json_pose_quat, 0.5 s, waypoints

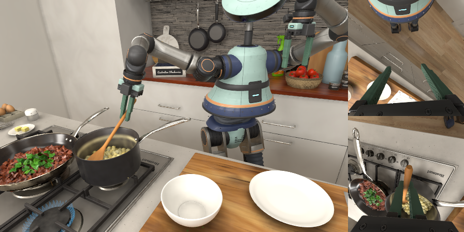R 237 -632 174, -9 -30 -95, 60 75 -29, 12. L 348 -3 325, 0 0 -100, 0 100 0, 80. Camera 998 -657 501, -88 25 -41, 29 96 -5
{"right": {"position": [0.237, -0.632, 0.174], "rotation": [0.005, 0.319, 0.934, -0.158], "gripper": 0.012}, "left": {"position": [0.348, -0.003, 0.325], "rotation": [0.000, 0.000, -1.000, 0.000], "gripper": 0.080}}

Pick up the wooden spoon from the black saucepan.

{"right": {"position": [0.220, -0.612, 0.199], "rotation": [0.001, 0.319, 0.935, -0.153], "gripper": 0.000}}
